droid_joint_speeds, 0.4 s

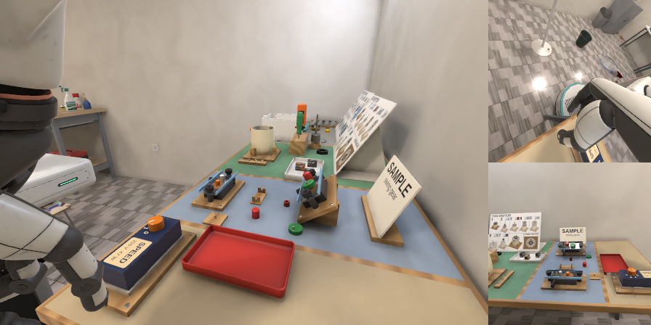R joints 12 26 100 -35 82 114, 559 -143 126, 23 24 -94, -79 -52 -32, 30, tips 21 31 177, 21 102 178, 9 62 106, -14 57 94, -30 55 85. Torso joints 559. Base. Camera 799 -226 340, -33 88 -34, 94 34 -3

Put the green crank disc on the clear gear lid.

[-0.13, 0.16, -0.18, 0.65, 0.05, 0.27, 0.78, 0.000, 0.000, 0.000, 0.000, 0.000, 0.000, 0.000, 0.000, 0.000, 0.000, 0.000, 0.000, 0.000, 0.000, 0.000, 0.000, 0.000, 0.000, 0.000]
